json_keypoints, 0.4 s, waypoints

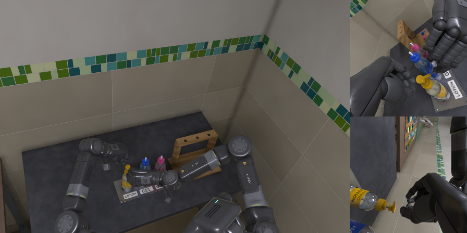R 503 83 213, 85 8 -53, -6 100 5, 11, tips 15 29 125, 15 65 125, 7 44 74, -10 40 66, -21 39 60. L 575 116 221, 5 -12 -99, -15 98 -13, 3, tips 15 -38 124, 24 -56 125, 6 -56 126, -10 -40 66, -21 -39 59. Base. Camera -199 357 1382, 60 -37 -71, -40 -91 13
{"right": {"points": [401.4, 73.9, 276.4, 503.9, 67.6, 212.4, 502.1, 98.2, 213.9], "thumb": [15.2, 28.6, 124.8], "index": [15.0, 65.2, 125.5], "middle": [6.6, 43.6, 73.8], "ring": [-10.2, 40.4, 66.1], "little": [-21.2, 39.4, 59.6]}, "left": {"points": [568.3, 130.2, 339.8, 573.1, 126.8, 219.4, 576.6, 104.5, 222.4], "thumb": [14.6, -37.9, 124.2], "index": [23.9, -55.7, 125.2], "middle": [6.3, -55.6, 125.5], "ring": [-9.8, -40.0, 66.0], "little": [-21.3, -39.3, 59.3]}, "base": [0.0, 0.0, 0.000]}

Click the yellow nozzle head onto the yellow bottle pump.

{"right": {"points": [401.5, 73.6, 275.5, 503.9, 67.7, 211.6, 502.2, 97.6, 213.1], "thumb": [15.3, 28.9, 124.5], "index": [15.5, 64.1, 125.4], "middle": [6.5, 43.2, 73.3], "ring": [-10.3, 40.7, 65.5], "little": [-21.7, 39.2, 59.1]}, "left": {"points": [566.3, 99.3, 314.0, 571.0, 97.1, 193.6, 574.3, 74.8, 196.2], "thumb": [14.7, -37.7, 124.3], "index": [23.3, -55.3, 125.7], "middle": [6.3, -55.8, 125.6], "ring": [-10.0, -40.1, 65.7], "little": [-20.9, -39.5, 59.6]}, "base": [0.6, -0.2, 0.000]}
